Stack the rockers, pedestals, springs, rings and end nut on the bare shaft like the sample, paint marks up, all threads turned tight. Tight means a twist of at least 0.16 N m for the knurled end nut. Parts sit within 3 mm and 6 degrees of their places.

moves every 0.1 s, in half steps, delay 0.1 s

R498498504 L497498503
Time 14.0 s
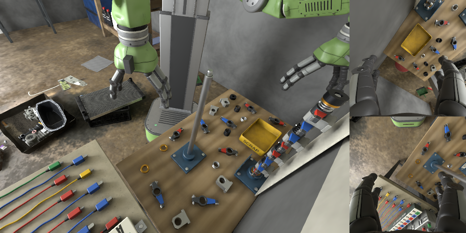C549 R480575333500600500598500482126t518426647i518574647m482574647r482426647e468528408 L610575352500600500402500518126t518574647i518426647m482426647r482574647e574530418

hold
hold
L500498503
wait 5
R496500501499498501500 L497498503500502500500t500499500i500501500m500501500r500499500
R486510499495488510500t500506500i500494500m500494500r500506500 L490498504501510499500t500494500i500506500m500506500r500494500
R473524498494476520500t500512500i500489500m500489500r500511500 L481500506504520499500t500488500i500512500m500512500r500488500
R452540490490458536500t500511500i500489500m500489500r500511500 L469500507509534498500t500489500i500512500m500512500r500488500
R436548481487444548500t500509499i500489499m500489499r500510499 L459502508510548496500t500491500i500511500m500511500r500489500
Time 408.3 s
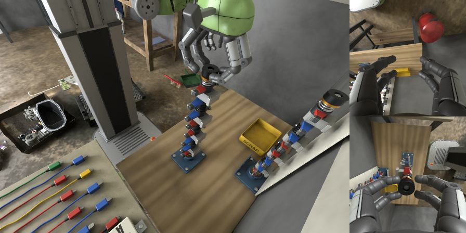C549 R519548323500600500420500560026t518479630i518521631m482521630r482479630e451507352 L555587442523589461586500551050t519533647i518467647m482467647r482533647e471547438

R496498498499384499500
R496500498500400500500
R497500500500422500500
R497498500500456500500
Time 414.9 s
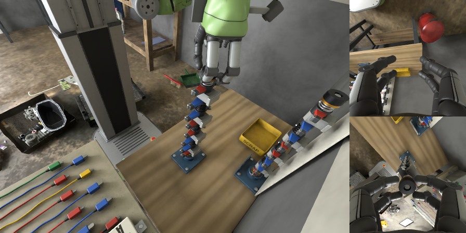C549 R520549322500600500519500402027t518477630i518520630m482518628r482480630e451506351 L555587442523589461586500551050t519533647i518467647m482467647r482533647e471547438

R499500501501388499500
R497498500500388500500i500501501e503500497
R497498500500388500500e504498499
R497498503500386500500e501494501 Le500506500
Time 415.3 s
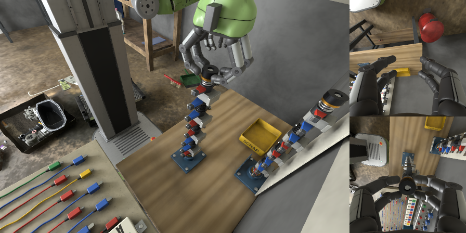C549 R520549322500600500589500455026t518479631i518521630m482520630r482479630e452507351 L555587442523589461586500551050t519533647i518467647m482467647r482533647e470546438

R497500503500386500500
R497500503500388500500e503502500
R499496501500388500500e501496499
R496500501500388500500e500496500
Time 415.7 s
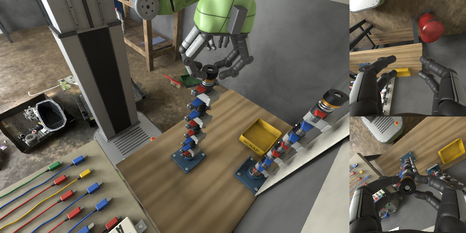C549 R520549322500600500594500534026t518479631i518521631m482520630r482479630e452507351 L555587442523589461586500551050t519533647i518467647m482467647r482533647e471547438

R494500503500388500500e500502500
R494498503500388500500e500502500
R496498501500390500500e500500500
R496498501500404500500
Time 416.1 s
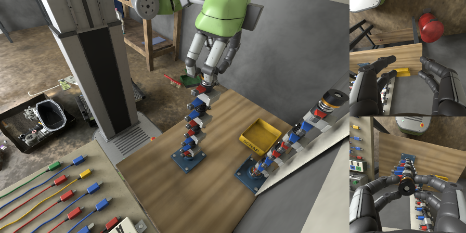C549 R520549323499600500541500591026t518479631i518521631m482520630r482479630e452507352 L555587442523589461586500551050t519533647i518467647m482467647r482533647e470547438

R496498501500426500500e497496500 Le500502500
R496498501499458499500
R497498500499484499500
hold
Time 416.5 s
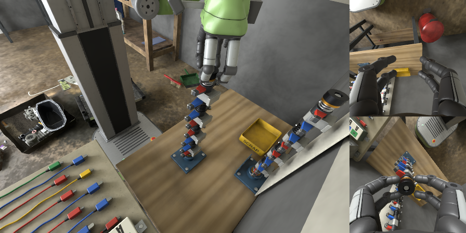C549 R520549323500600500498500600026t518479631i518521631m482520630r482479630e451507352 L555587442523589461586500551050t519533647i518467647m482467647r482533647e471547438

hold
Rt500503500i500497500m500498500r500503500
Rt500505500i500495500m500495500r500505500
R497498500500502500500t500505500i500495500
Ri500495500m500495500r500505500
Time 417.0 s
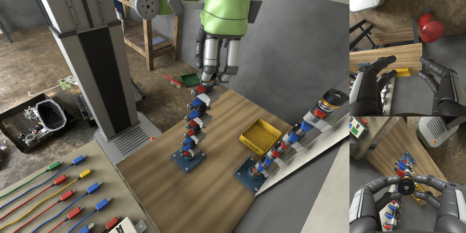C549 R520549323500600499497501600021t518481630i518519631m482519630r482481631e451507352 L555587442523589461586500551050t519533647i518467647m482467647r482533647e471547438

R496500501500502500500t500498500i500499500m500499500r500501500
R496500501500504500500t500501498i500496497m500496498r500505497
R496500501500510500500t500504497i500492495m500492496r500509495
R496498501501520499500t500507496i500489493m500490494r500512493
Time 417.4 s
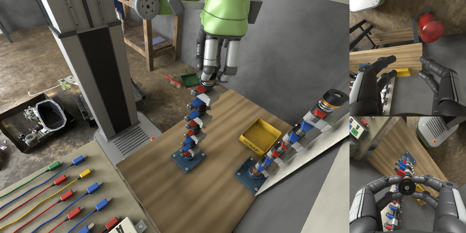C549 R520549323500600499499501600016t518483630i518515630m482515630r482483631e451507352 L555587442523589461586500551050t519533647i518467647m482467647r482533647e471547438

R497498503501542499500i500491496
R497498503500568500500t500505497i500493496m500492495r500511494
R499498501500592500500t500506497i500491496m500490495r500512494
R497498500500606500500
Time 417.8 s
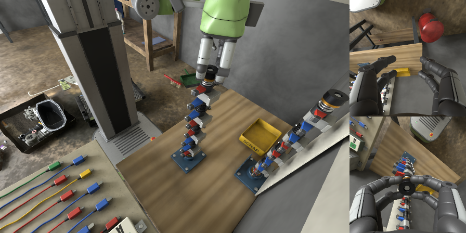C549 R520549323500600500535500594013t518484629i518513629m482514629r482484630e451503352 L555587442523589461586500551050t519533647i518467647m482467647r482533647e470547438

R497498500500614500500e499484499
R497498500500616500500e500494500
R496498498500614500500e501500499
R496498498499614499500e501504499
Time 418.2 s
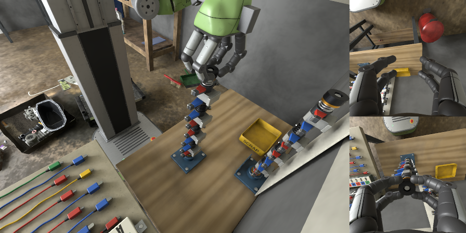C549 R520549322499600500588500548013t518484630i518513629m482514630r482484630e451501352 L555587442523589461586500551050t519533647i518467647m482467647r482533647e471547438

R496498498499614499500
R496498498500614500500e500494497
R494498497500614500500e503500497
R493498498500610500500e499502499
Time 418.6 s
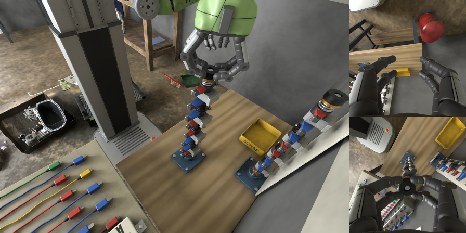C549 R520549322500600500595500469013t518484630i518513629m482514630r482484631e450501352 L555587442523589461586500551050t519533647i518467647m482467647r482533647e471547438

R493498498500590500500e499502499
R493498498500566500500
R493498498500544500500
R493498498500530500500
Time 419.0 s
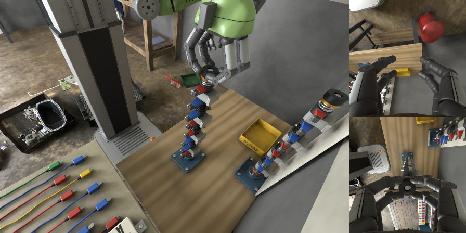C549 R520549322500600501557501418013t518484630i518513629m482514630r482484631e450501352 L555587442523589461586500551050t519533647i518467647m482467647r482533647e471547438

R493498498500516500500
hold
hold
R493498498499512499500e501512499 Le501498501
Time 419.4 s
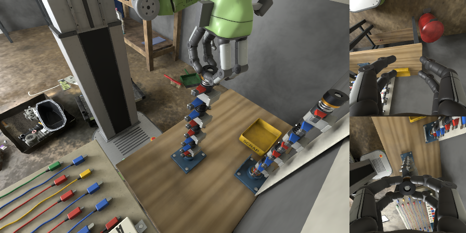C549 R520549322500600501546501411013t518484630i518513629m482514630r482484631e450500352 L555587442523589461586500551050t519533647i518467647m482467647r482533647e471547438

R493498498499520499500
R493498498500516500500e503510497 Le501498501
hold
hold
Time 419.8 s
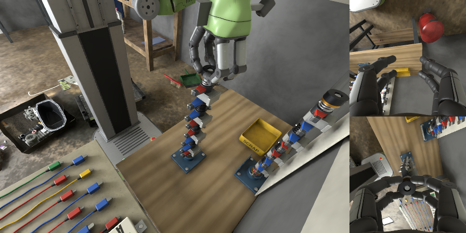C549 R520549322500600500538500408014t518483630i518513629m482514630r482485631e450502352 L555587442523589461586500551050t519533647i518467647m482467647r482533647e470547438

hold
R494496500500500500500t500503498i500495497m500494497r500505497
R494494500t500499500i500499500m500499500r500501500
R494494500500500500500i500501500m500501500r500499500
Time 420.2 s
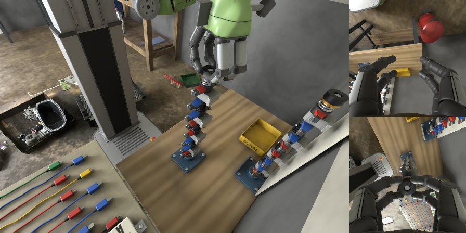C549 R520549322500600500539501408014t518483630i518513629m482514630r482485631e450502352 L555587442523589461586500551050t519533647i518467647m482467647r482533647e470547438

R494492500t500498500i500502500m500502500r500498500
R494478500t500497500i500503500m500503500r500497500
R497460503t500497500i500503500m500504500r500497500
R505450520t500492501i500510500m500509500r500491500
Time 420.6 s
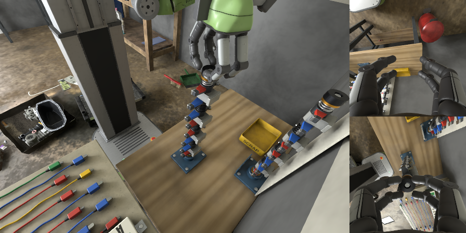C549 R520546322500600500538500408019t518481630i518516630m482516630r482483631e450501352 L555587442523589461586500551050t519533647i518467647m482467647r482533647e470547438

R515450546t500488501i500515500m500514500r500487499e515476516 Le501498501
R527464579499500501500t500486506i500518507m500517507r500483506e523482531
R537478605498500504500t500486512i500518514m500519514r500484513e530488541
R538492609t500489513i500510512m500510512r500491512e531492542
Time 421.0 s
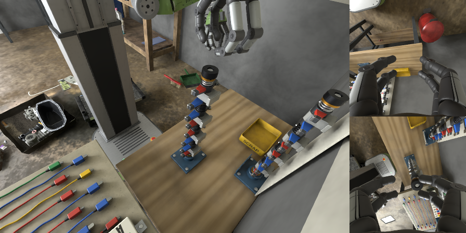C549 R525537336499600500538500408055t518464637i518535637m482535637r482465637e454495358 L555587442523589461586500551050t519533647i518467647m482467647r482533647e470546438

R533498595500500503500i500508508m500507508r500492508e527494538
R523502569t501498503e520494528
R514502544500498500500e513496518
R503500521e507498510
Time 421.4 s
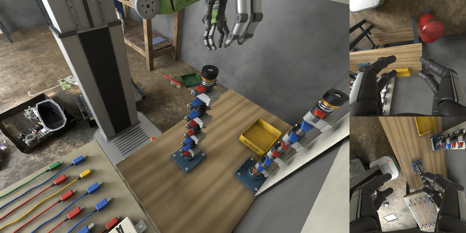C549 R531537352497600499539500408069t519459645i518543645m482543645r482457645e459494364 L555587442523589461586500551050t519533647i518467647m482467647r482533647e470546438

Rt500498500e503500503
hold
hold
hold
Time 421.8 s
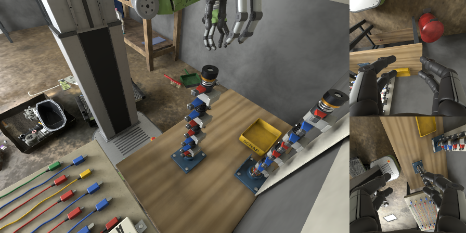C549 R531537353497600499539500408070t519457645i518543645m482543645r482457645e459494364 L555587442523589461586500551050t519533647i518467647m482467647r482533647e470546438

hold
hold
hold
hold
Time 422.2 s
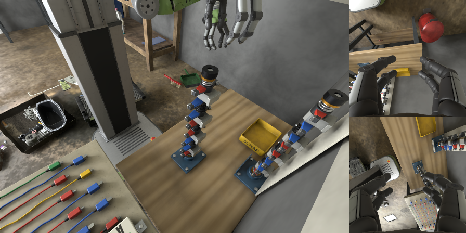C549 R531537353497600499539500408071t519457645i518543645m482543645r482457645e459494364 L555587442523589461586500551050t519533647i518467647m482467647r482533647e470546438

hold
hold
hold
hold
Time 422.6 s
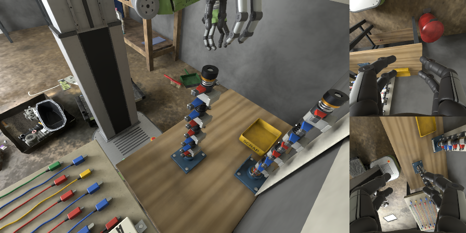C549 R531537353497600499539500408071t519457645i518543645m482543645r482457645e459494364 L555587442523589461586500551050t519533647i518467647m482467647r482533647e470546438

done
